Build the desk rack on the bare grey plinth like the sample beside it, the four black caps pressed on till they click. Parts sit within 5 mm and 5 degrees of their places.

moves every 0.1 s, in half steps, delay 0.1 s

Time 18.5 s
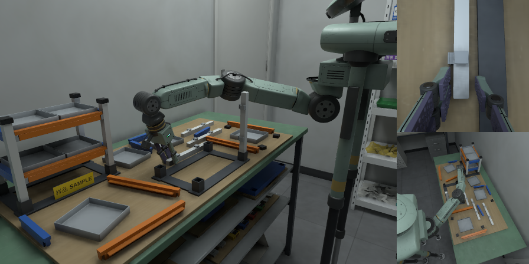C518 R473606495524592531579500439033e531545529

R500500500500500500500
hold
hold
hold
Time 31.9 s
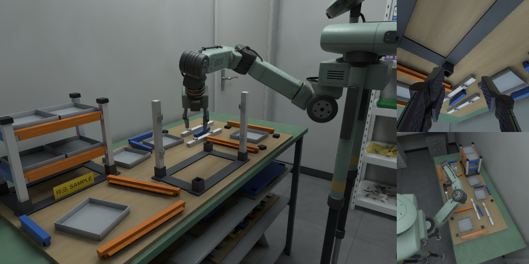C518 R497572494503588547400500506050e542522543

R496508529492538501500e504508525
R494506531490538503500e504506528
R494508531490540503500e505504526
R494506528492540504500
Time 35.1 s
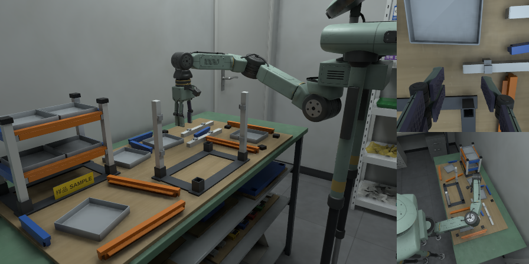C518 R484583541501600500566500575050e562532585

R494508531508538506500
R496510529506536505500e504514511
R497506518505522504500e498520509
hold
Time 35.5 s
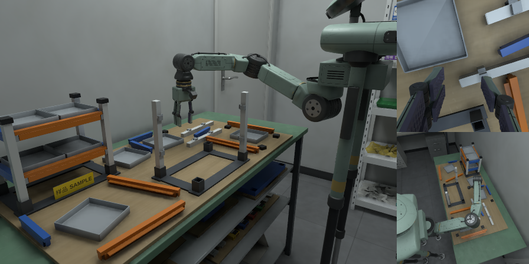C518 R483585548497600505585500552050e564534588

hold
R500500500500500500500
R499500502500504500500
R499504512504516501500
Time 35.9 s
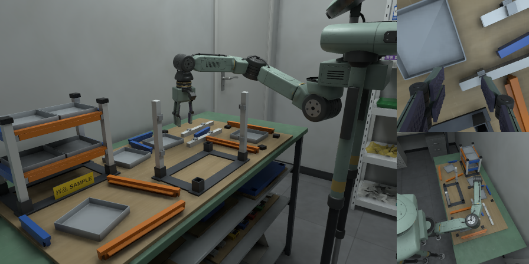C518 R483585548496600506586500551050e564534588

R498508523508530503500
R496510529509538504500
R494510531509540504500
R494510531510540503500
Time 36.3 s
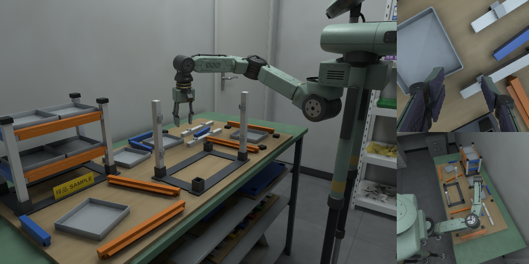C518 R482586552496599511594500535050e564534588

R496510532512538501500e497486490
R497510530512538501500
R497510530512538501500
R497512530510538500500
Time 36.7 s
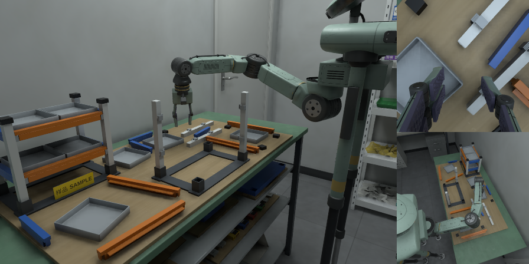C518 R481588558499598519600500507050e564532586

R499512532511538498500
R499512532511540498500
R498512529512540497500e483498482
R497514530512540497500
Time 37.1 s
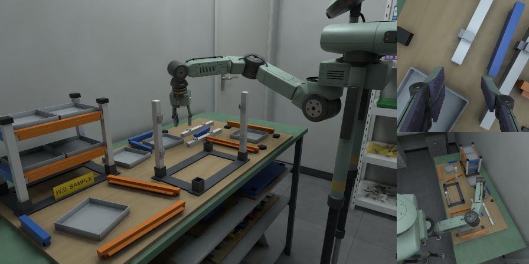C518 R481591565506596526598500480050e561532584

R498514529512536497500
R500514530511536496500
R500514527509534494500
R500514520508526496500
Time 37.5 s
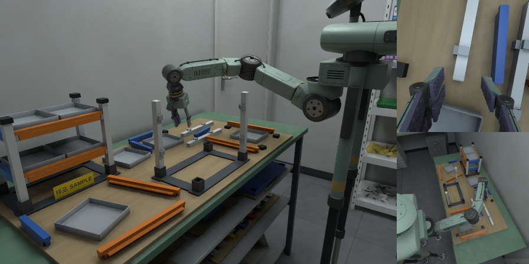C518 R481594571516594531589500454050e557533580

R499512514507518498500
hold
hold
R500500500500500500500
